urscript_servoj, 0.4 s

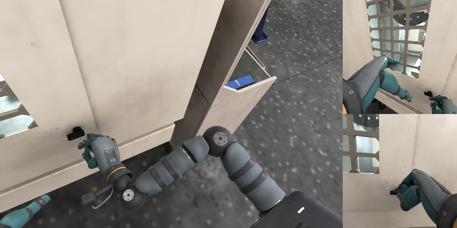R joints 99 -8 -103 93 -164 87 -41, 508 192 1119, 64 47 -62, 77 -32 55, 0, tips 21 44 80, 17 47 124, 6 43 75, -10 40 66, -22 39 60. L joints 35 80 27 133 68 -92 83, 388 318 1303, 71 -28 -64, -63 -66 -41, 96, tips 15 12 123, 21 -106 124, 4 -106 125, -13 -107 122, -28 -104 102. Torso joints 759. Camera 188 166 1765, 41 -35 -84, -46 -88 13
servoj([1.7209, -0.1387, -1.7972, 1.6301, -2.8585, 1.5120, -0.7188]) # right
rq_move(255) # right
set_thumb([0.021, 0.044, 0.080]) # right
set_index([0.017, 0.047, 0.124]) # right
set_middle([0.006, 0.043, 0.075]) # right
set_ring([-0.010, 0.040, 0.066]) # right
set_little([-0.022, 0.039, 0.060]) # right
servoj([0.6076, 1.3932, 0.4739, 2.3234, 1.1793, -1.6069, 1.4499]) # left
rq_move(0) # left
set_thumb([0.015, 0.012, 0.123]) # left
set_index([0.021, -0.106, 0.124]) # left
set_middle([0.004, -0.106, 0.125]) # left
set_ring([-0.013, -0.107, 0.122]) # left
set_little([-0.028, -0.104, 0.102]) # left
set_torso([0.759])

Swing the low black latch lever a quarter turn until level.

servoj([1.7212, -0.1029, -1.7079, 1.8229, -2.8501, 1.6900, -0.7600]) # right
set_thumb([0.021, 0.044, 0.081]) # right
set_index([0.017, 0.047, 0.125]) # right
set_middle([0.006, 0.043, 0.076]) # right
servoj([0.6018, 1.3816, 0.4780, 2.3270, 1.1707, -1.6122, 1.4452]) # left
set_torso([0.761])
